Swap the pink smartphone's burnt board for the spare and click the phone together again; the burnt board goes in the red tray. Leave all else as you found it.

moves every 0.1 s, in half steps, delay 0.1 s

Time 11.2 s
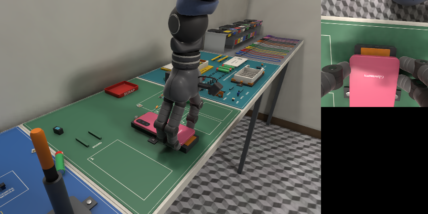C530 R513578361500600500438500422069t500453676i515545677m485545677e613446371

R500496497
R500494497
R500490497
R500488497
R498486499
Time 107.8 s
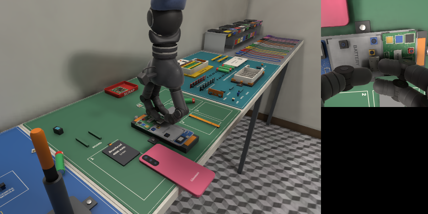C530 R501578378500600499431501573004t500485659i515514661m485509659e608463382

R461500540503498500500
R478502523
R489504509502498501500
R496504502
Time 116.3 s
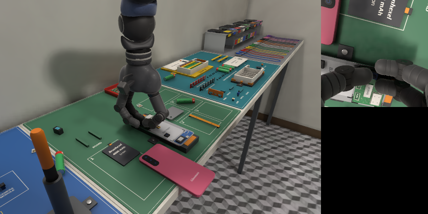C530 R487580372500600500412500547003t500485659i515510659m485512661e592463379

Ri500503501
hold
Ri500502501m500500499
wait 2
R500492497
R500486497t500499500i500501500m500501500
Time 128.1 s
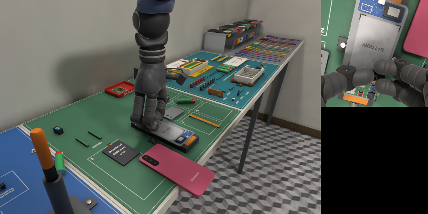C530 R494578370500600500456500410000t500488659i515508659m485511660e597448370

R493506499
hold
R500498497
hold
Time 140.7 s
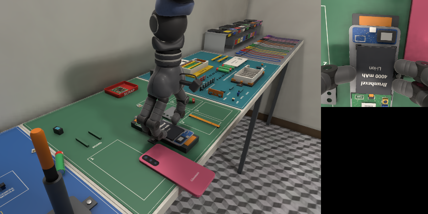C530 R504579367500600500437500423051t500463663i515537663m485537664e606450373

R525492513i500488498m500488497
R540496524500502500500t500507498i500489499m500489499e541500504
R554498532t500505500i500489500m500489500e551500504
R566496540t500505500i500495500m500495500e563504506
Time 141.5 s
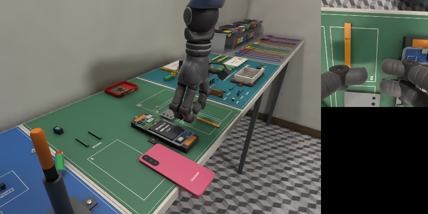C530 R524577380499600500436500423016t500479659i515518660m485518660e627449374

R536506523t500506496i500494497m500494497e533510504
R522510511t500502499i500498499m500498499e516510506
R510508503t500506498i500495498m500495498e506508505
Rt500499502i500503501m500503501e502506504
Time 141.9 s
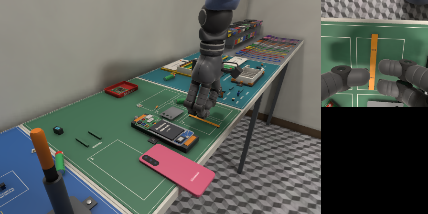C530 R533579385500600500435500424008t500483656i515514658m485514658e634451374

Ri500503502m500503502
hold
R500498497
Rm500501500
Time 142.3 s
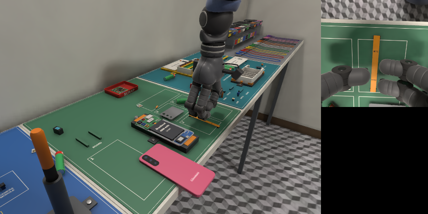C530 R533579386500600500435500424011t500482658i515516660m485516660e634451375

R498504499
R498510499
R500518497
R500522497
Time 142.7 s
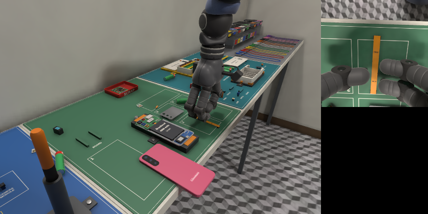C530 R533581386500600500435500424012t500482658i515516660m485517660e634452375

R500520497
R500514497
hold
hold
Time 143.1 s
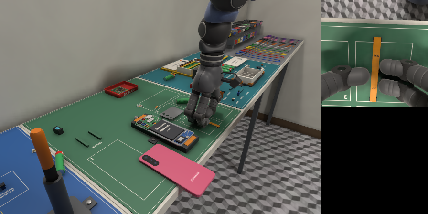C530 R533585386500600500435500424012t500482658i515516660m485517660e633455377

hold
Rt500505500i500495500m500495500
hold
Rt500505500i500495500m500495500
R500498497t500504500i500495500m500495500
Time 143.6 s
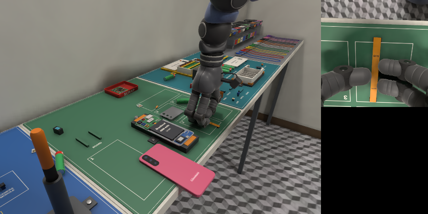C530 R533585386500600500435500424005t500485658i515513660m485513660e633455377

Rt500503500i500495500m500495500
Rt500504500m500496500
Rt500500499i500499499m500500499
Rt500501498i500499498m500499498
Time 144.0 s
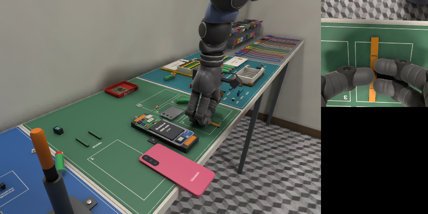C530 R533585386500600500435500424000t500489659i515508661m485509660e633455377

Rt500503498i500497498m500497498
hold
hold
R500492497
R500484497e503494497
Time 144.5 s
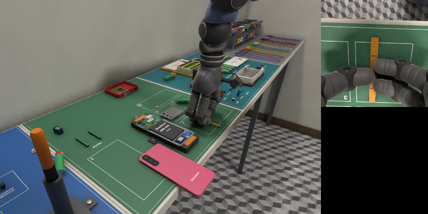C530 R534585386500600500435500424000t500489658i515508660m485509660e633455377

R497472497e505486491
R495464496e505484488
R489462491e498486490
R476468485e485488493
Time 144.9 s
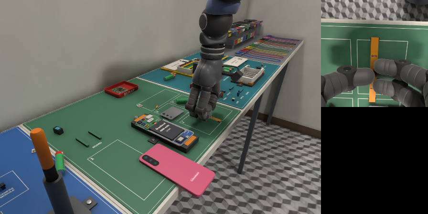C530 R533580385500600501435500424000t500489659i515508660m485509660e634452375

R455480475e461490496
R438490465500498500500e443494499
R423494458500496500500e429498500
R420496456e425502499
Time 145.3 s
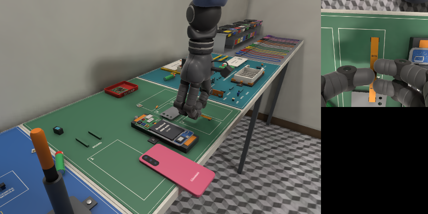C530 R523576380500600500436500423000t500489659i515508660m485509660e626449373

R430498459500498500500e433502499
R446498468e449504499
R467502480499498502500e469506503
R482504487e485508506
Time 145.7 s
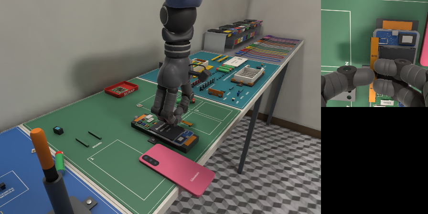C530 R509576373501600500437501422000t500489659i515508660m485509660e612448372

Re496506505
hold
hold
hold
R498504496506502505500
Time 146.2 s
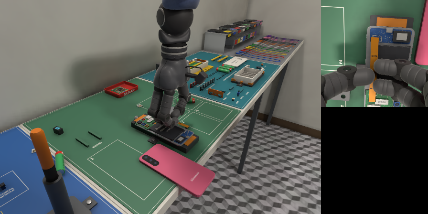C530 R508577372500600500438500422000t500489659i515508660m485509660e610448373

R498510493508504509500
R500514494506502508500
R500512497
hold
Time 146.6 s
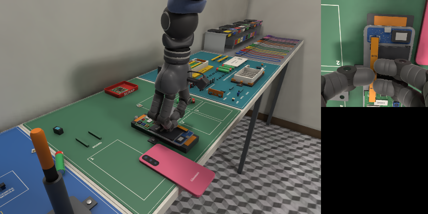C530 R507579371495600504436500423000t500489659i515508660m485509660e612450374

hold
R498500499
hold
hold
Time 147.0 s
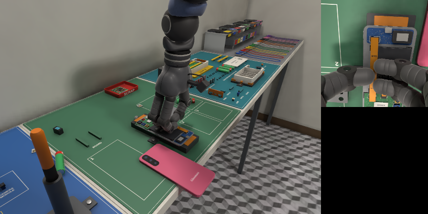C530 R507580371495600504436500423000t500489658i515508660m485509660e612450374

Rt500501499i500499500m500499499
Rt500497500i500504500m500504500
Rt500495500i500507500m500506500
R500498497t500494501i500508501m500507501
Ri500506501m500504500
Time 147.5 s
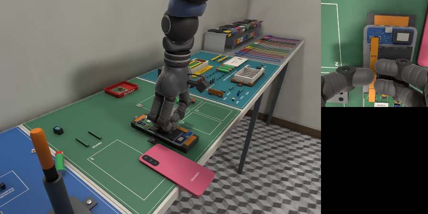C530 R507580372495600504436500423000t500488658i515509659m485510660e612450374

Ri500504501
Ri500503501
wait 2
R500496497
R498492499
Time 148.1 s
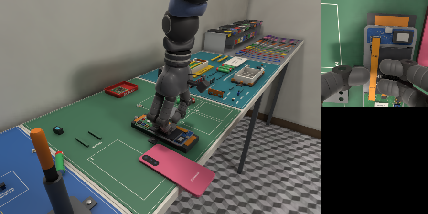C530 R507580371495600504436500423011t500482659i515516660m485515660e612450374

R503490503498500499500i500500501
R508490509i500499500
R511494515498498496500
R511496515498498496500t500501500
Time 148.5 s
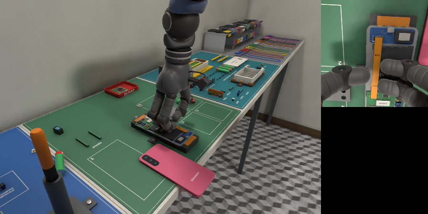C530 R508578373496600503436500423011t500482659i515517661m485515660e613450374

R505498507498498496500
hold
hold
R500498497
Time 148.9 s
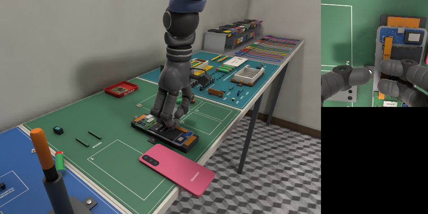C530 R510578375498600502438500422010t500483659i515516660m485515660e613450374

hold
R500502497500502500500
R500506497500506500500
R500506497
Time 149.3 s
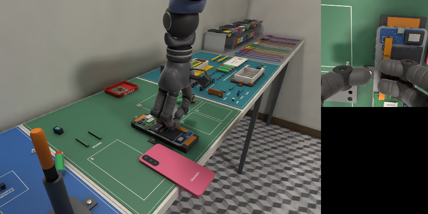C530 R510579375498600502437500422010t500483659i515516660m485515660e613450374

hold
Ri500499500
hold
R498500499502496501500
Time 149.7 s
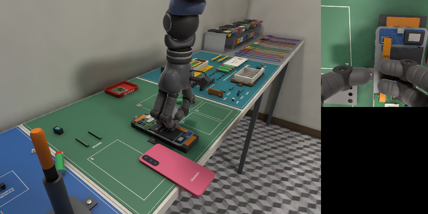C530 R510580375498600502436500424009t500483659i515515660m485515660e613451375

R498500499502494501500
R498500499500496500500
Ri500500501
hold
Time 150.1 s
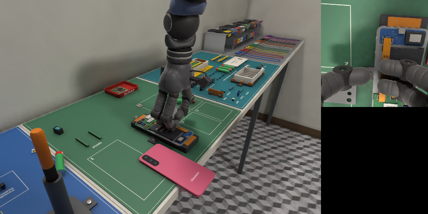C530 R510580375498600501438500422009t500483659i515515660m485515660e613451375

Rm500501501
Ri500501501
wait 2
R500502497
R500506497
R500508497
Ri500501502m500502501
R500508500i500502503m500502502
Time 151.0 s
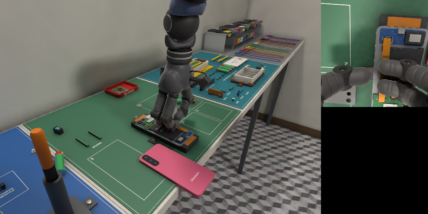C530 R510580375497600501438499422009t500483659i515515659m485515659e613451375

Rm500503502
hold
Rm500503503
Ri500503504
hold
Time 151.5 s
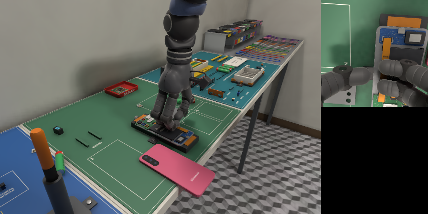C530 R510580375497600501438499422009t500483659i515515659m485515659e614452375

R501510498m500503503
hold
Ri500503504
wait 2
R498504499
R500498500t500496499i500508504m500508502e494494495
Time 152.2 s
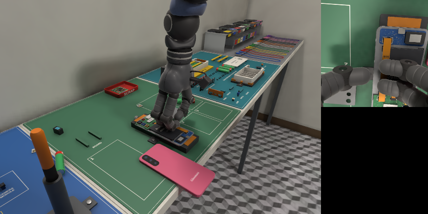C530 R510580375497600501438499422009t500483659i515515659m485515660e614452375

R500488500503504500500t500487500i500518503m500518501
R499480502503510500500t500481501i500527502m500527500
R499482507501524498500i500520499m500515498
R498488514501538498500i500506498m500504499
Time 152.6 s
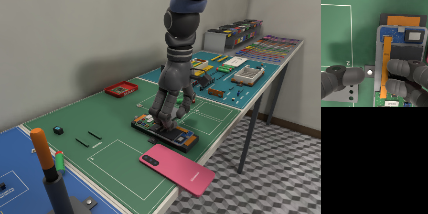C530 R510578375497600502435500424037t500472659i515531663m485531662e614450374

R498496521500556500500i500497498m500497499
R498498530498568499500t500500499i500495499e498520514
R497498534498576499500i500497499e496520515
R497496534500578500500t500500499e497524516
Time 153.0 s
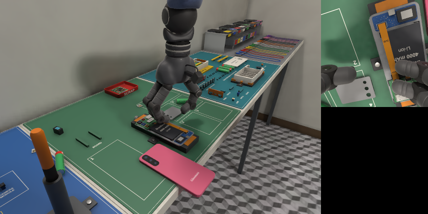C530 R510577380499600502411500454049t500464660i515536661m485535660e614453376

R497498531500578500500e499528517
R498498533500578500500e499528517
R497496534500578500500e499528517
R498498533500576500500e500528518
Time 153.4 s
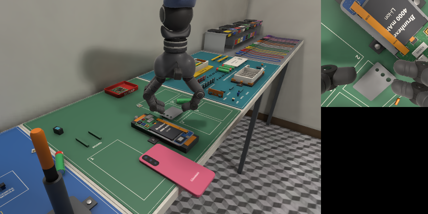C530 R510577388500600501400500510048t500464658i515535660m485535660e614457379

R498504527500568500500e499528517
R499506523500556500500
R497510516502540501500
R498508509503524500500
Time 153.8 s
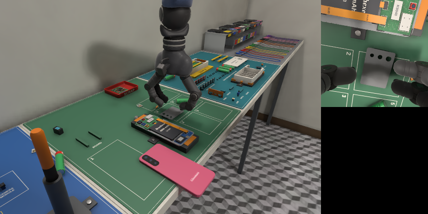C530 R510578395500600499418501557048t500464658i515535660m485535660e614463382

R499504502501510498500
R498500499500502500500
hold
R500498497
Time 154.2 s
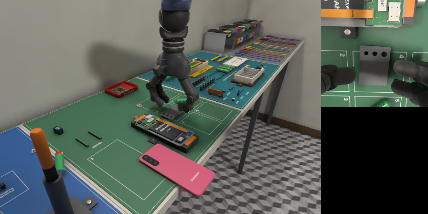C530 R509579396500600500425500566048t500464658i515535660m485535660e614464383

hold
R500502497
R500510497
R500518497
